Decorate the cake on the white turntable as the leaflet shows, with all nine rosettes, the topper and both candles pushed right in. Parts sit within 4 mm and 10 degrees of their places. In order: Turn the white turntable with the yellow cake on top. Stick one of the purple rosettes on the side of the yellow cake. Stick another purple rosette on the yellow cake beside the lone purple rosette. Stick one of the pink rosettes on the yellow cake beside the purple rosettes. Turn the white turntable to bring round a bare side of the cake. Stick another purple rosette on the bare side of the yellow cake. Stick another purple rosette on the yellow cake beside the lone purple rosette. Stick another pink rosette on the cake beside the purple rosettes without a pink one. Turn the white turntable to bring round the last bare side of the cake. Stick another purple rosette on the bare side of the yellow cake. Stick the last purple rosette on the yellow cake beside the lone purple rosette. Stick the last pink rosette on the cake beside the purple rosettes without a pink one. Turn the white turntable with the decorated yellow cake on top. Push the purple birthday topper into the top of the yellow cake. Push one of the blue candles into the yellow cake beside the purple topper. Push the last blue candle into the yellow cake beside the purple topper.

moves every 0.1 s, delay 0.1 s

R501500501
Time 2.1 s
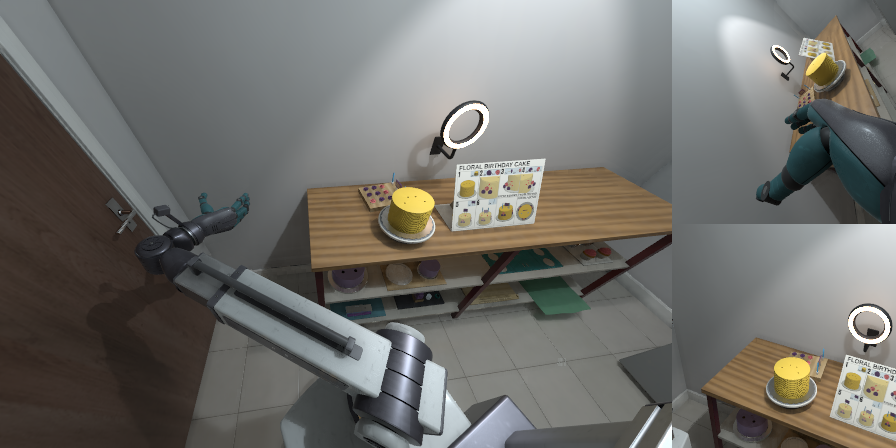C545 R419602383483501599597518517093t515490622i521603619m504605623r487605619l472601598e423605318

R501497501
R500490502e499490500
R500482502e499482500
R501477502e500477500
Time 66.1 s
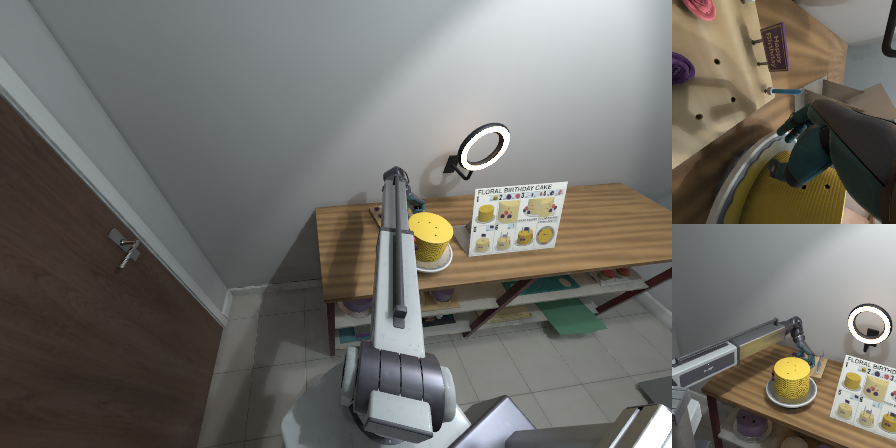C545 R586679438513578438586522546036t514523622i524574623m506573623r492531578l482532570e553630429

R479502517510475506500
R483502516510475506500
R486502516510475506500
R487503516510475506500
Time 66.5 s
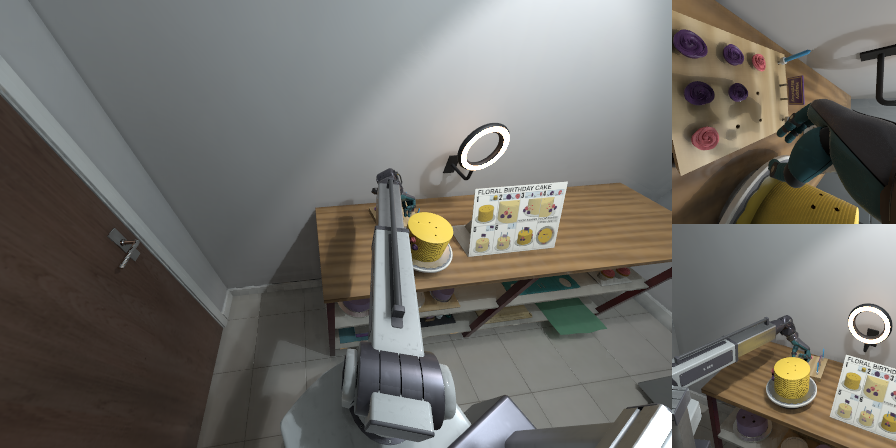C545 R580679443524585453567521572035t514523622i524573623m506573623r492531578l482532570e548628420

R489503516510475506500
R489504517510475506500
R488504519510475506500
R486506520510476506500
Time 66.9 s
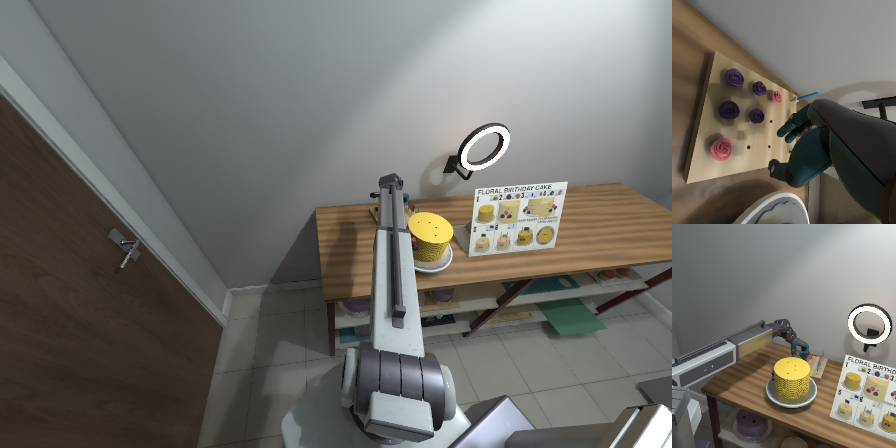C545 R574680452530593478530513595035t514523622i524573623m506573623r492531578l482532570e550628411

R485508520509477506500
R487509517508480505500
R491509512507484504500
R495507507505489503500
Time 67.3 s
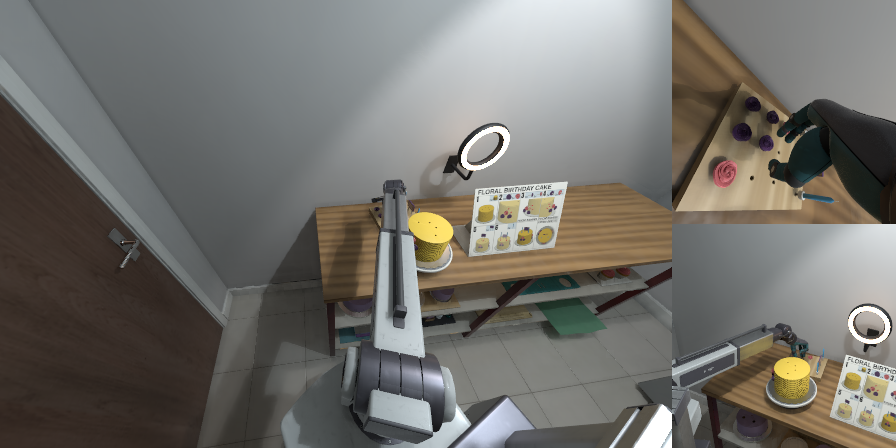C545 R569684460528596497500503600035t514523622i524573623m506573623r492531578l482532570e553632409

R497505503503494503500
R498503501501497502500
hold
hold
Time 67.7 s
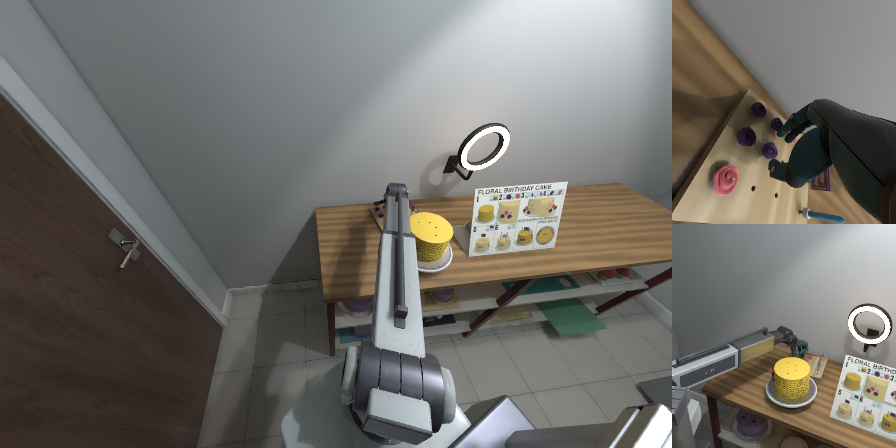C545 R568685461525597501494500600035t514523622i524573623m506573623r492531578l482532570e555634408

R500500500
hold
R500501500
R500501500
hold
R500500500
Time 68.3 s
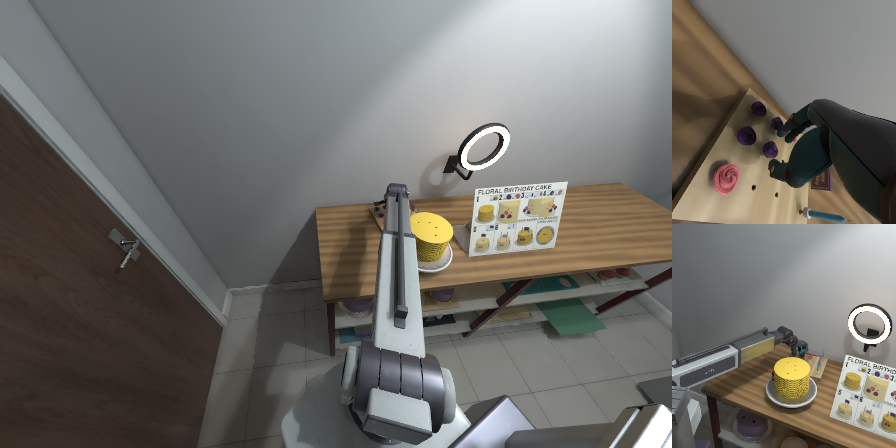C545 R569685460525597501494500600035t514523622i524573623m506573623r492531578l482532570e555634408

hold
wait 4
R498505501t501503500i500495500m500496500
R498510501501499500500t501505500i500493500m500495500
R498511501i500493500m500495500
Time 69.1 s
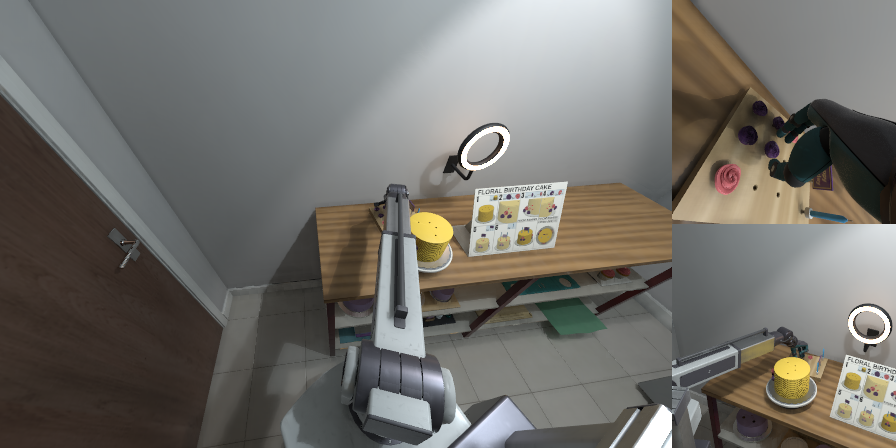C545 R568687460525597502494500600029t515525622i524569623m506570623r492531578l482532570e555636408

R499509501t500504500i500493499m500495500
R499506501t500504500i500493499m500495500
Rt500504500i500494499m500495500
Rt500501500i500501500m500499500
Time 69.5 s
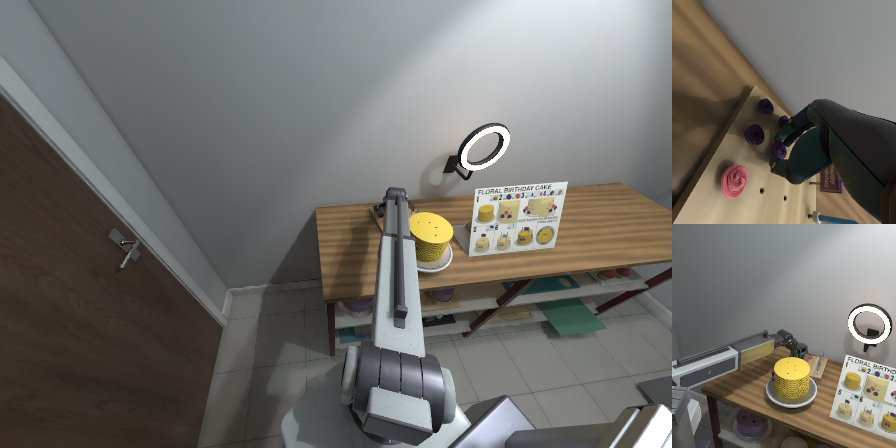C545 R568690461525597502494499600021t515527622i524562623m506565623r492531578l482532570e555638408

Rt501506498i499500500m500498499r500499498
Rt501511496i499497499m500496498r500499496l501499496
Rt501510497
Rt500506498r500499496l502499496
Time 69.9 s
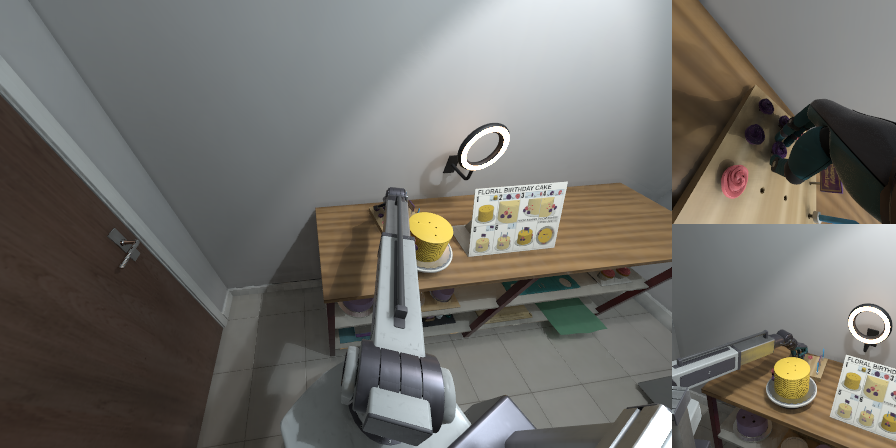C545 R568690461525597502494499600020t515529622i524563623m506565623r492531576l482532568e555638408

Rr500499496l501499496
Rr500499496
Rt501507498r500499496l501499496
R500499500r500499496l501500497
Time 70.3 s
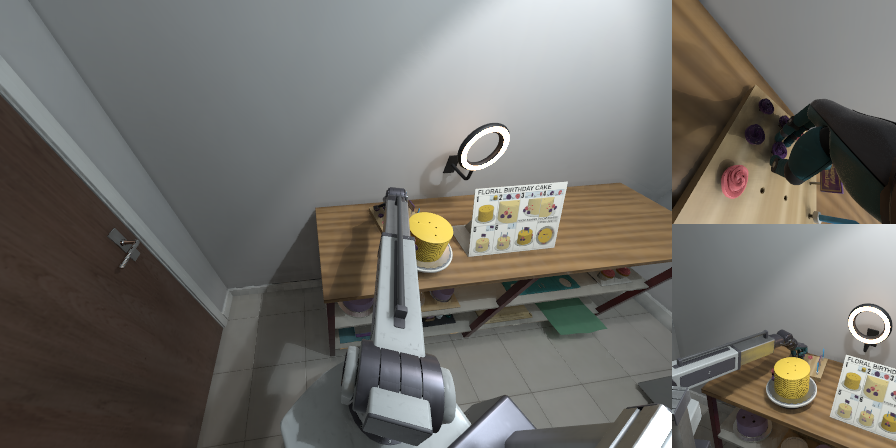C545 R568690461525597502494499600020t515528622i524563623m506565623r492530572l483531563e555638408

R499492500
R499485500r500499496l500500498
R501482500500502502500
R504479498501503506500
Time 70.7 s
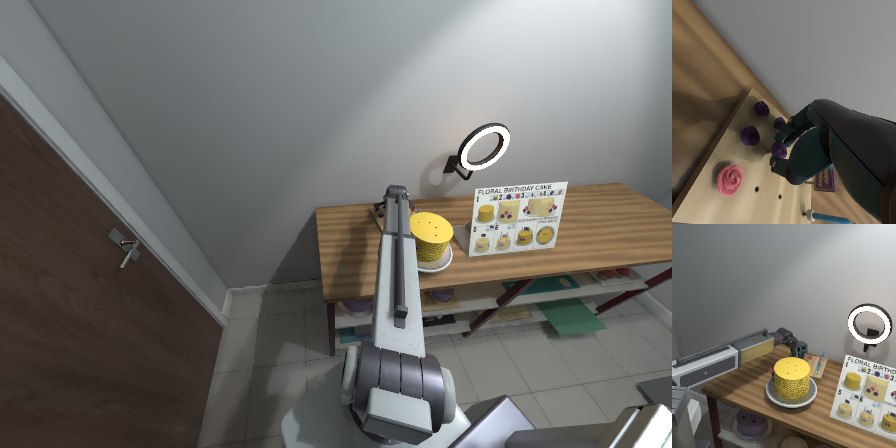C545 R568686460525597502494499600020t515528622i524563623m506565623r492528568l483530560e555635407

R513473493502506513500r500500497
R523466486503509519500
R535462480504511522500
R544462476504511523500t500509497r500501498l501501499
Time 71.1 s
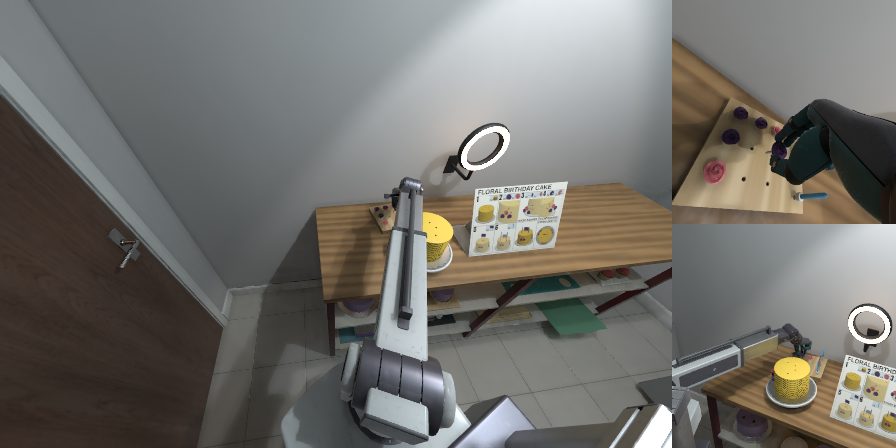C545 R575674456505600505505495600020t515528622i524563623m506565623r492528566l483530559e564626403

R550467474504510522500t501510497i499496499m500495498r500500497
R553472473504510521500i499495499
R554480470504509520500r499500497
R555485467504509520500
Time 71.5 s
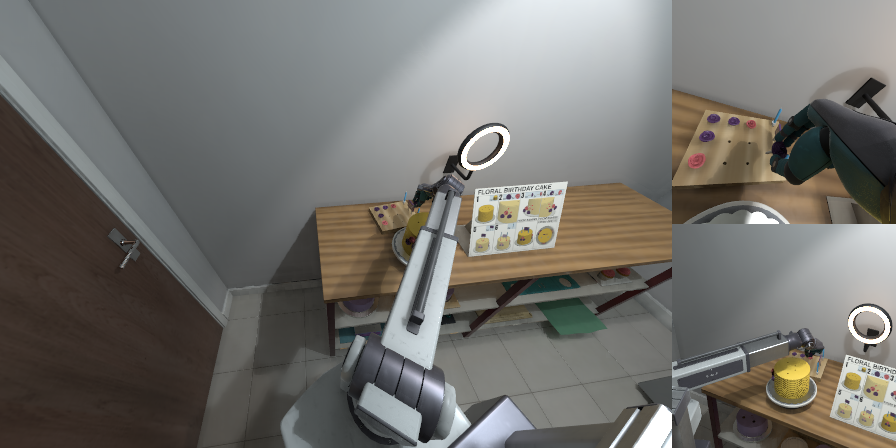C545 R598659443471595514524493597020t515529621i523563623m506565623r492528565l483531557e595616387

R554493464503509520500
R553499461503510520500
R548506457503510521500
R541512453504510522500
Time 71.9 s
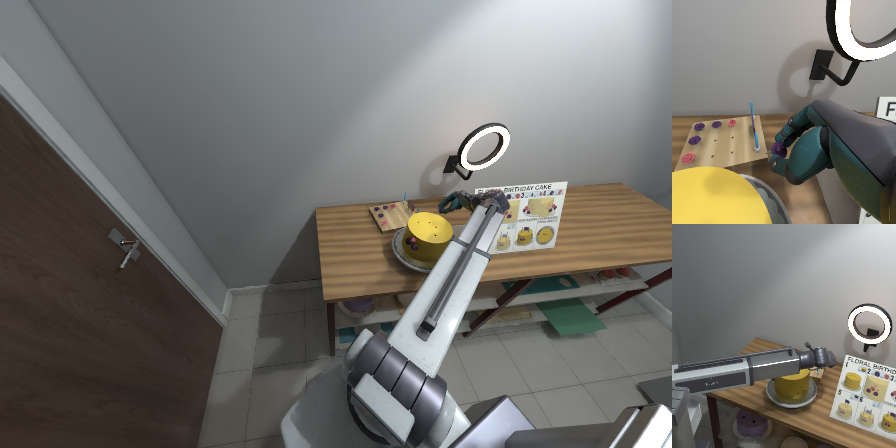C545 R619658426447581525539496592020t515529621i523563623m506565623r492529564l483531557e619621368

R533518448504511523500
R524522444504511524500
R512526442504512524500
R502528443504512524500
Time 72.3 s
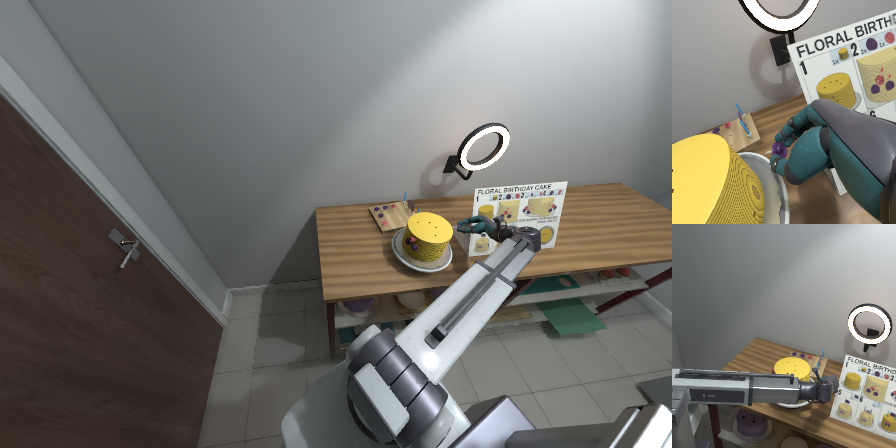C545 R629665405430560539552504586020t515529621i523563623m506565623r492529564l483531557e630632350

R490527447504511524500
R483524454504510523500
R480518467502507518500
R481513479501505513500
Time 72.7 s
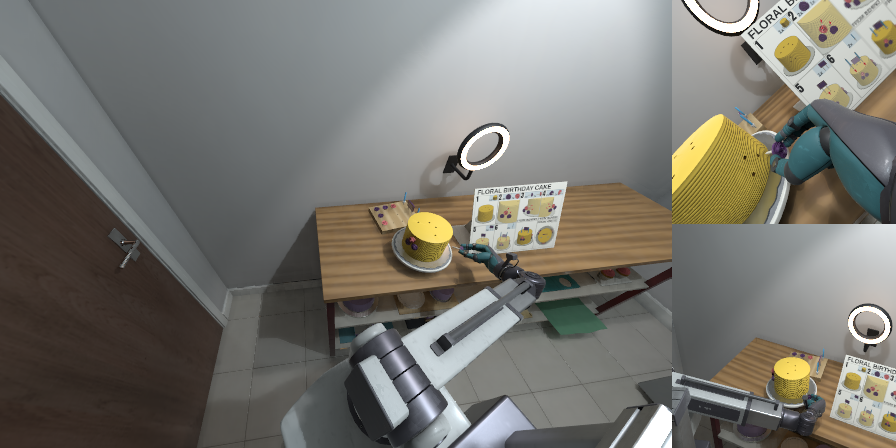C545 R623675383422528556562519576020t515529621i523563623m506565623r492529564l483531557e623652322

R486507492501503508500
R491503499501502505500
R495502501
hold
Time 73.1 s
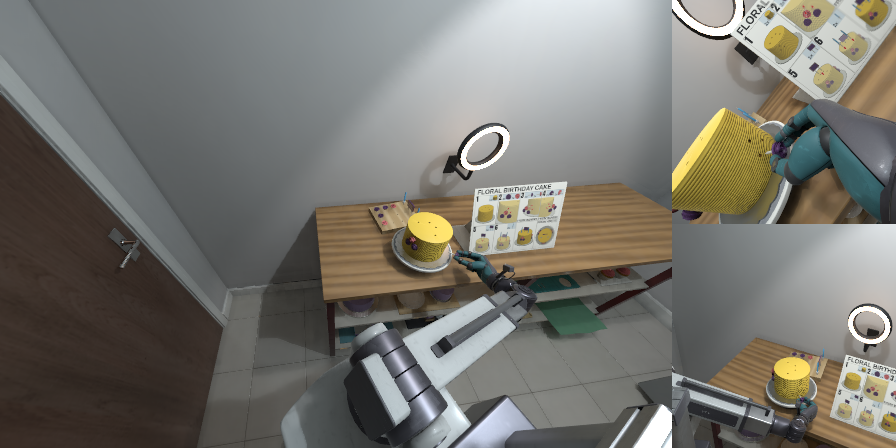C545 R619677381422520559563524574020t515529621i523563623m506565623r492529564l483531557e619656319

hold
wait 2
R499499501
R498499501
hold
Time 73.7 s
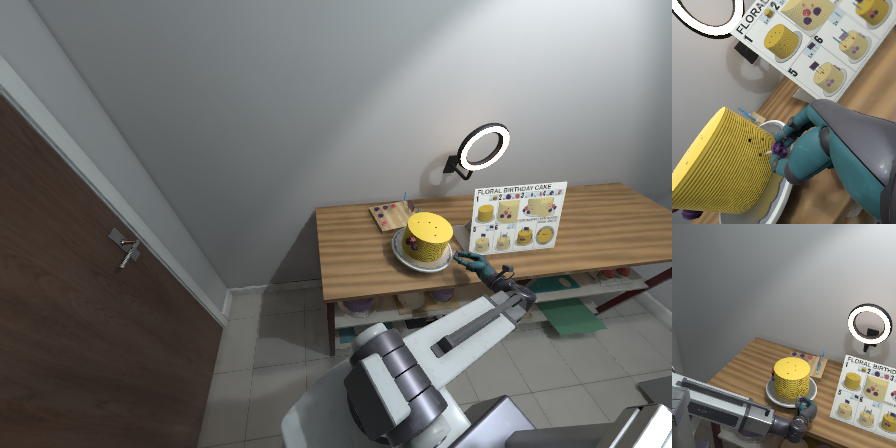C545 R619677381422520559562524574020t515529621i523563623m506565623r492529564l483531557e619656320

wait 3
Rt500509498
hold
hold
R498499501500501500500
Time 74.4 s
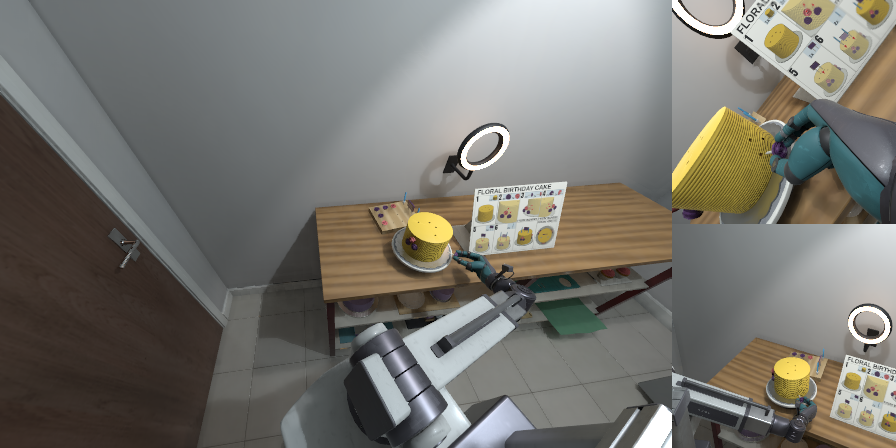C545 R619677381422521559562524574020t515529622i523563623m506565623r492529564l483531557e619656320

R496499502500502501500
R494500502500503501500
R494500503
hold
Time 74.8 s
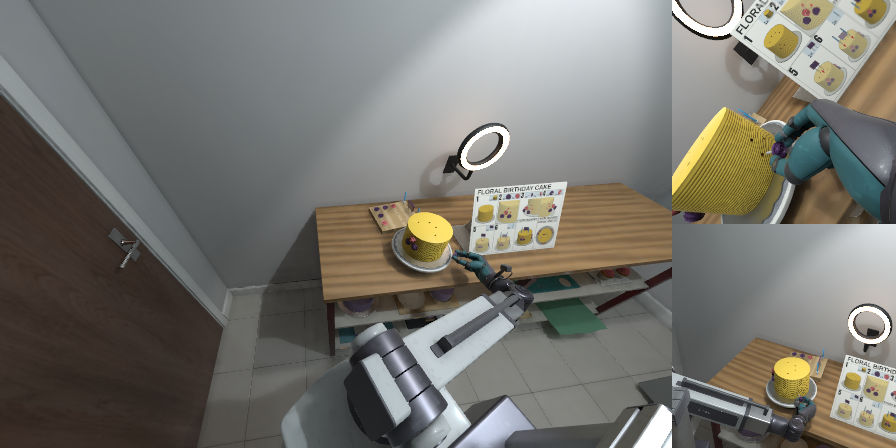C545 R617677382424520561565524572020t515529622i523563623m506565623r492529564l483531557e616656319

R497500502
R498500502
R498499502
R498499502
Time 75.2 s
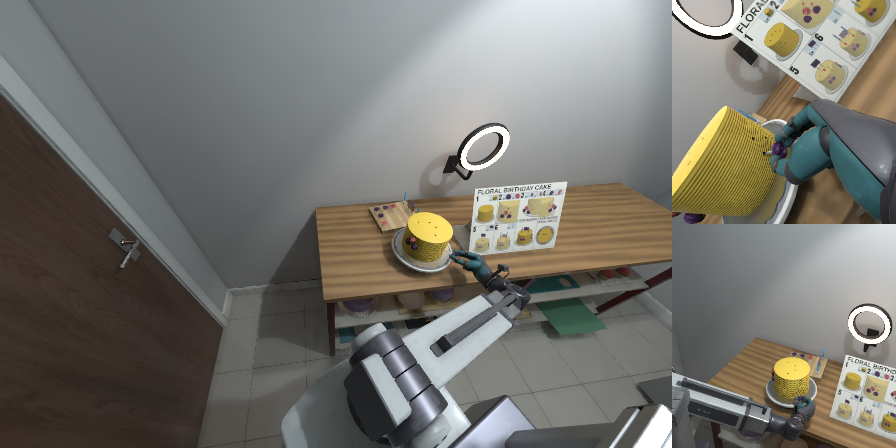C545 R617677383424520562565524572020t515529622i523563623m506565623r492529564l483531557e615656320

R497500502
R499500501i500496499
hold
hold
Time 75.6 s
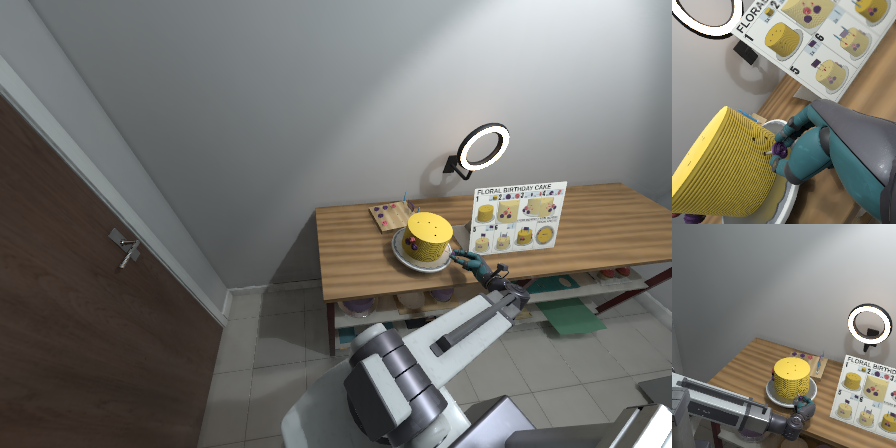C545 R616677383424520562565524572020t514529622i524562623m506564623r492529564l483531557e615656320

hold
Rt502510497
hold
R499500500t501507499i499498500m500497499
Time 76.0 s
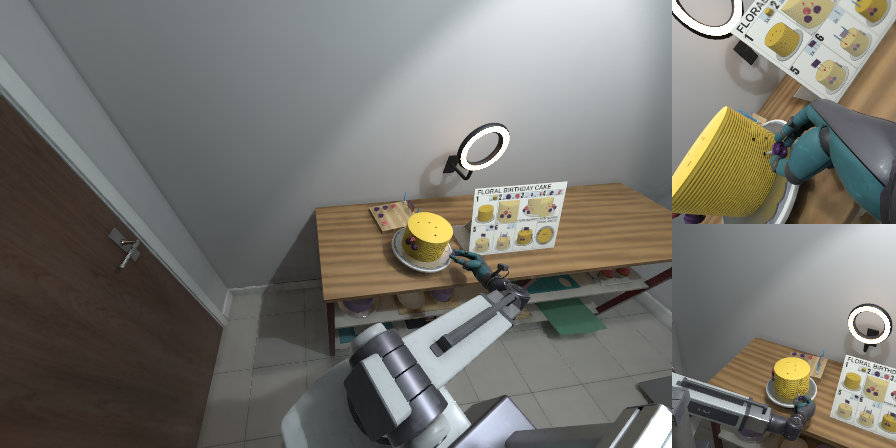C545 R617677383424520562565524572020t515529622i524562623m506565623r492529564l483531557e615656320

R501500498r500501499
R504499496i499497499
R504499497t501506498l500500502
hold
